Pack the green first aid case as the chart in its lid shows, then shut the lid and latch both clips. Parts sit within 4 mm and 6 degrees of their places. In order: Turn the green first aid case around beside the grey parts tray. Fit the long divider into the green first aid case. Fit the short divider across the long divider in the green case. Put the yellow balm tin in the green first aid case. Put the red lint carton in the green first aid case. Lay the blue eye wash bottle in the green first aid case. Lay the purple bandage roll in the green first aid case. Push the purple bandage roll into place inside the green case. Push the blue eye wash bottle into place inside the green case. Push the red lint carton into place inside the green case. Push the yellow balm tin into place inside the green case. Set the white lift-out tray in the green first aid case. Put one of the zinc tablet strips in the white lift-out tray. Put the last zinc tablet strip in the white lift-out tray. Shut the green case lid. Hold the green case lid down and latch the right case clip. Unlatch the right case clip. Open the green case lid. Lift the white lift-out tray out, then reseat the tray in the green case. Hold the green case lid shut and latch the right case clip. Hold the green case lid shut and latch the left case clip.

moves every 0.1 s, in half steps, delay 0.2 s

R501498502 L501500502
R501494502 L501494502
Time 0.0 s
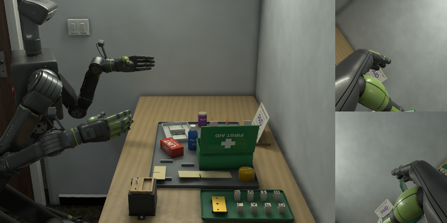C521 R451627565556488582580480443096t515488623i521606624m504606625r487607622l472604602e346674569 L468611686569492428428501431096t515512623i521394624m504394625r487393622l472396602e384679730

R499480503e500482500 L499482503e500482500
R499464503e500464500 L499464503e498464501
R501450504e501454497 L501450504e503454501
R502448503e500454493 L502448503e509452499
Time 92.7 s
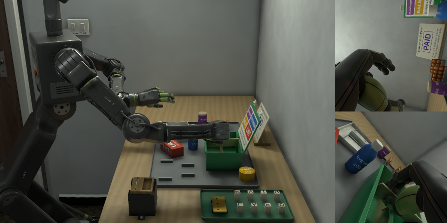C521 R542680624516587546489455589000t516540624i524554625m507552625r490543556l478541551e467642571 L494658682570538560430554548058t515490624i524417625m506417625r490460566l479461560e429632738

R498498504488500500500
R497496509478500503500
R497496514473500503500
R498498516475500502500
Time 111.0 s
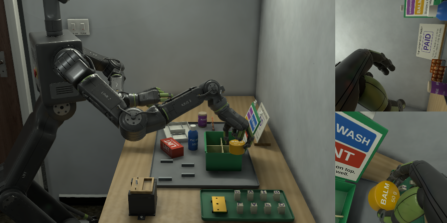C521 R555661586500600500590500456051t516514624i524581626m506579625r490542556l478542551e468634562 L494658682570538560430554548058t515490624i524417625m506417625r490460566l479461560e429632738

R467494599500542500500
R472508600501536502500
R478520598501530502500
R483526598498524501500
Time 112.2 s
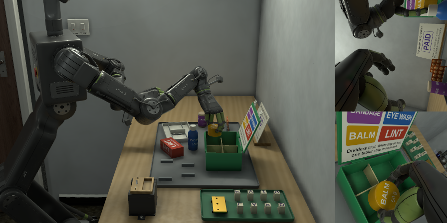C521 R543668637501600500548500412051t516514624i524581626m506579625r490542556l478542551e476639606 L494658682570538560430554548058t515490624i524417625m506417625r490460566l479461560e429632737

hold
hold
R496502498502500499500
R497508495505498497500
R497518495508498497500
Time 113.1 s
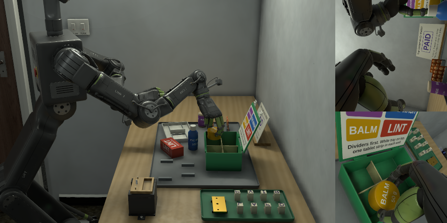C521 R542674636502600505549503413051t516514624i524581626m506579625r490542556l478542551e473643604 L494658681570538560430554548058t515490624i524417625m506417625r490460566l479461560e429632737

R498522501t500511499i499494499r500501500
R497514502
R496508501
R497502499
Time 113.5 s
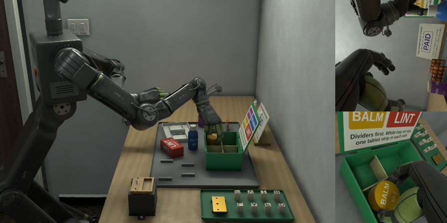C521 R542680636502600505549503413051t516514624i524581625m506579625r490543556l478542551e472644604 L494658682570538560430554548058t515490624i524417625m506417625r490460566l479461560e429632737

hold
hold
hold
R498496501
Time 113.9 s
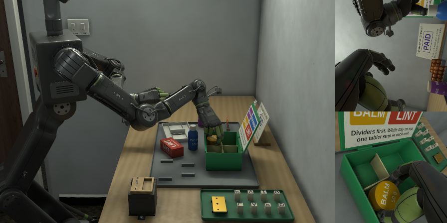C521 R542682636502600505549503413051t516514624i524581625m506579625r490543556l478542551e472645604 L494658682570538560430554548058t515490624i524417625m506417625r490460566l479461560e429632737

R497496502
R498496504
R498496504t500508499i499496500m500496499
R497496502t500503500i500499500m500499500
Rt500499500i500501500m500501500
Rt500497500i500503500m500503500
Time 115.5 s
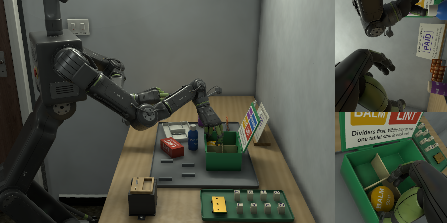C521 R542681636502600505549503413059t516510624i523584625m507583625r490543556l478542551e472645605 L494658682570538560430554548058t515490624i524417625m506417625r490460566l479461560e429632737

R499470498
R498454501r500499502l500499501
R497446502t500501500r500500504l500498505
R498442501r500499504l500499504
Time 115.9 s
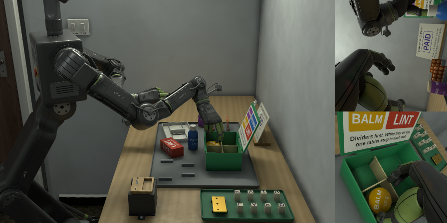C521 R542676636502600505549503413060t515508624i523584625m507583625r490543556l478542551e473643604 L494658682570538560430554548058t515490624i524417625m506417625r490460566l479461560e429632737

R498448501r500497504l501498504e505492516
R498468501t500501500r500497504l501499504e498500518
Rr500498504l501499504
Rr500500502
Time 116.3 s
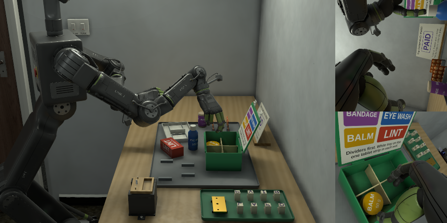C521 R542666636502600505549503413060t515509624i523584625m507583625r490540562l479539556e474642606 L494658682570538560430554548058t515490624i524417625m506417625r490460566l479461560e429632737

Rr500500502
Rl500500501
Rr500500502
R496494493500498500500t500505500i500495500m500495500r500501501e491510508
R493488478500496500500e480524513
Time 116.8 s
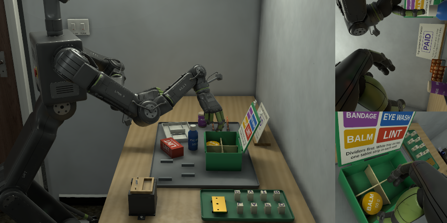C521 R542666636502600505549503413059t515509624i523584625m507583625r490539565l479539559e474642607 L494658682570538560430554548058t515490624i524417625m506417625r490460566l479461560e429632737

R489482457500494500500t500501500i500499500m500499500e472532504
R482476433499490498500t500506500i500498500m500498500r500500499l500500499e467536490
R475476426499484498500t500499500i501500500m500499500r499500500l500500501e468536473
R469480434499476498500t500504500i500497500m500497500l500501500e470532455
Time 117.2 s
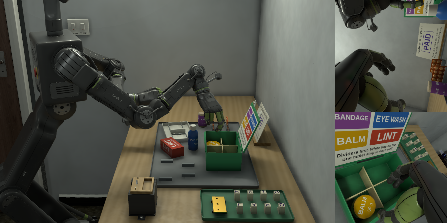C521 R541663627502600505553503416052t515513624i524581625m507580625r490540566l479539559e468648607 L494658682570538560430554548058t515490624i524417625m506417625r490460566l479461560e429632738

R461490456497466499500t500499500i500499500m500499500r500500501l500500501
R452500479497458499500m500501500
R447510496497452499500m500501500
R446512505497448499500
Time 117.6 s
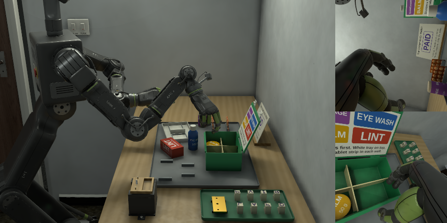C521 R533662617502600505572502431049t515515624i524579625m506578625r490540566l478539560e461655596 L494658681570538560430554548058t515490624i524417625m506417625r490460566l479461560e429632738

R446512505497446499500
R446514505499448498500
R446514505500448500500
R447514506498446501500e453506440
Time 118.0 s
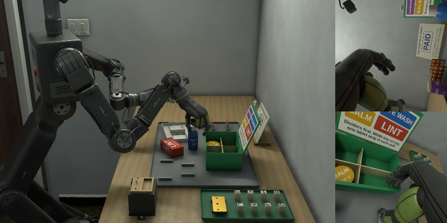C521 R522665617501600503593500464049t515514624i524579625m507579625r490540566l478539560e450661584 L494658682570538560430554548058t515490624i524417625m506417625r490460566l479461560e429632738

R446514505497446499500
R446514505499448498500
R447514506500450500500
R447514511498450501500
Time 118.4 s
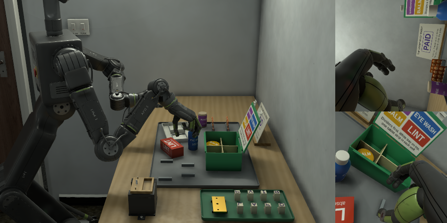C521 R510669618500600502600500503049t515514624i524579625m507579625r490540566l478539560e439662571 L494658681571538560430554548058t515490624i524417625m506417625r490460566l479461560e429632738

R453518524498454501500
R465524542500464500500
R476530561500474500500
R486532576500482500500
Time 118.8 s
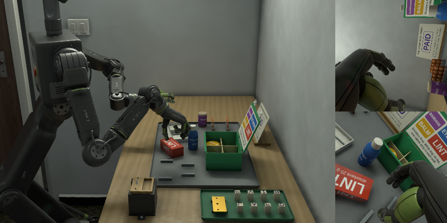C521 R501673623500600501593500536049t515514624i524579625m507579625r490540566l478539560e432661564 L494658681571538560430554548058t515490624i524417625m506417625r490460566l479461560e429632738

R492528572500488500500
R495520554500492500500
R497510531
R497502514
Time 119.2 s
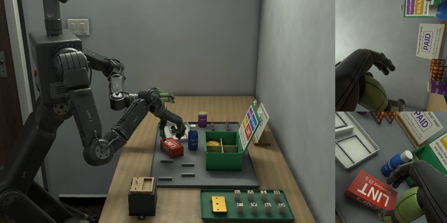C521 R499679637499600500589500545049t515514624i524579625m507579625r490540566l478539560e434664572 L494658682570538560430554548058t515490624i524417625m506417625r490460566l479461560e429632738

hold
hold
hold
hold
hold
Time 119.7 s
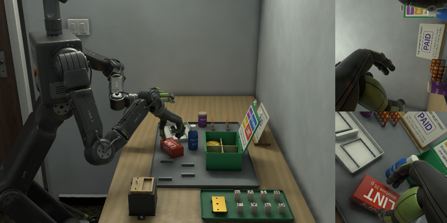C521 R499680639500600501589500546049t515514624i524579625m507579625r490540566l478539560e434664573 L494658682570538560430554548058t515490624i524417625m506417625r490460566l479461560e429632738

R497500499
hold
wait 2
R502506503499500498500
R505516504497502499500
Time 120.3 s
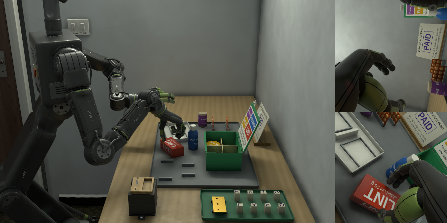C521 R498680638500600501589500546049t515514624i524579625m507579625r490540566l478539560e434664573 L494658681570538560430554548058t515490624i524417625m506417625r490460566l479461560e429632738

R503520505497502499500
R501518504
R499510503
hold
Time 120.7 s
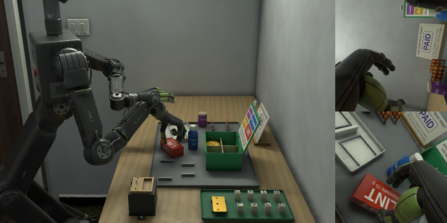C521 R500684639500600499589500545049t515514624i524579625m507579625r490540566l478539560e433665573 L494658682570538560430554548058t515490624i524417625m506417625r490460566l479461560e429632738

R498498501t500501500
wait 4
R498500501t499501500
hold
hold
R496500501
hold
hold
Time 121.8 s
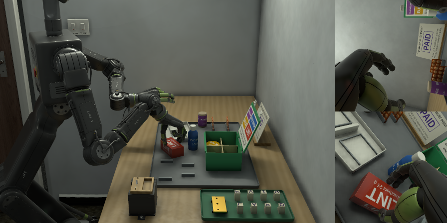C521 R500685639500600499589500545049t515515624i524579625m507579625r490540566l478539560e433665573 L494658682570538560430554548058t515490624i524417625m506417625r490460566l479461560e429632738

hold
Rt500504500i500498500m500498500r500500499l501500499
Rt501508499i500496500m500496499r500500497l501500497
hold
Ri500496500m500496499r500500497l501500497
R498500501t500507500r500500497l501500497
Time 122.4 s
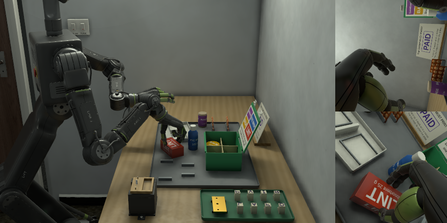C521 R500685639500600499589500545046t515517624i524578625m507578625r490540564l479539558e433665573 L494658682570538560430554548058t515490624i524417625m506417625r490460566l479461560e429632738

Rt500506500i500496500m500496500r500500497
Rt500505500i500496500r500500497l500500498
R498498501t500506499i500496499m500496500r500500497l500501498
R498492501r500501498
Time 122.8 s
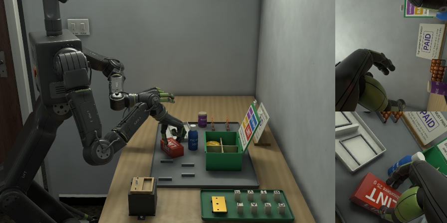C521 R500685639500600499589500545040t515520624i524576626m507576625r490540561l479539555e433665573 L494658682570538560430554548058t515490624i524417625m506417625r490460566l479461560e429632738

R497478499500502500500
R496462498r499501499l500501499
R492446496500504500500
R488432489500508500500
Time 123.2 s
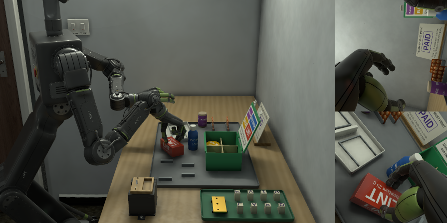C521 R500681639500600499590500544039t515521624i524574625m507576625r490541559l479540553e434665574 L494658682570538560430554548058t515490624i524417625m506417625r490460566l479461560e429632738

R488424482498512501500r500501499
R491418475498516501500
R507424467498522501500
R528436460498524501500
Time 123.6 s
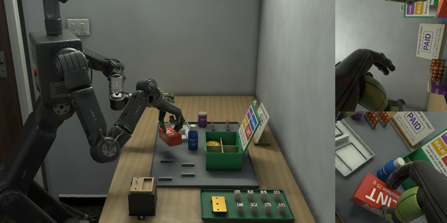C521 R498666635500600499593501536039t515521624i524574625m507576625r490541558l479541553e441663576 L494658682570538560430554548058t515490624i524417625m506417625r490460566l479461560e429632738

R548452454498526501500
R565464450499528503500
R575478450499528503500
R580490454500524500500
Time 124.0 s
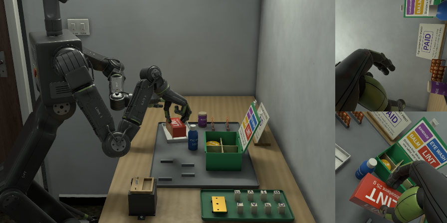C521 R508655625498600499598502517039t515521624i524574625m507576625r490542558l479541552e451659578 L494658682570538560430554548058t515490624i524417625m506417625r490460566l479461560e429632738

R582504460500520500500
R583520467500518500500
R581530470499514498500
R578532473499512498500
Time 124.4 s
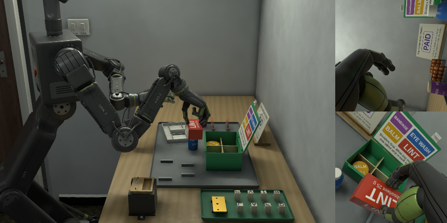C521 R526656616496600500600504501039t515521624i524574625m507576625r490542558l479541552e457654578 L494658681570538560430554548058t515490624i524417625m506417625r490460566l479461560e429632738

R565528479499510498500
R546520486499508498500
R524510493499504498500
R509504499
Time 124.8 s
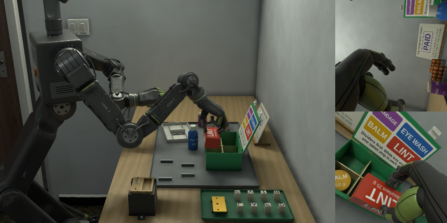C521 R541663612495600499600505494039t515521624i524574625m507576625r490542558l479541552e461652580 L494658681570538560430554548058t515490624i524417625m506417625r490460566l479461560e429632738

hold
R498496501
hold
hold
R496502501
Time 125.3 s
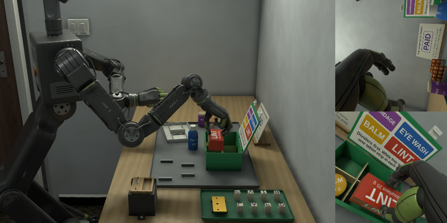C521 R542663611496600499600504493039t515521624i524574625m507576625r490542558l479541552e461651580 L494658682570538560430554548058t515490624i524417625m506417625r490460566l479461560e429632738

R496510501503502501500
R497522499
R498532501501502502500
R498534501501500502500
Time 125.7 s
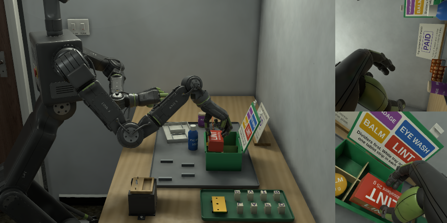C521 R542666611496600501600505492039t515521624i524574625m507576625r490542558l479541552e460652580 L494658682570538560430554548058t515490624i524417625m506417625r490460566l479461560e429632738

R497534502
R496530501
R498522501
R498512501
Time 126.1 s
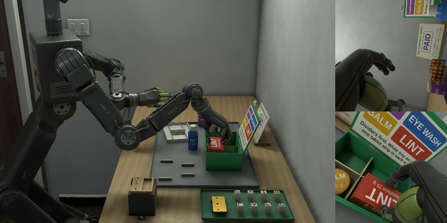C521 R542674611495600501600506492039t515521624i524574625m507576625r490542558l479541552e457655580 L494658682570538560430554548058t515490624i524417625m506417625r490460566l479461560e429632738

R497506502
R497502502
hold
hold
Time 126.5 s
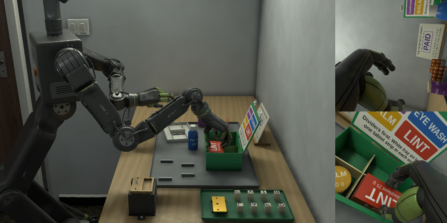C521 R542677611495600501600505492038t515521624i524573625m507576626r490542558l479541552e457655580 L494658681570538560430554548058t515490624i524417625m506417625r490460566l479461560e429632738

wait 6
Rr500501500
R497498502t501502500i500501501m500498500r500500501l500500501
Rt500497500i500505501m500501500r500500502l501499504
Rt500493501i500507501m500503500r500500505l501498504
Rt500492500m500504499r500499504l500499506
R498496501t500495500i500503500m500503500
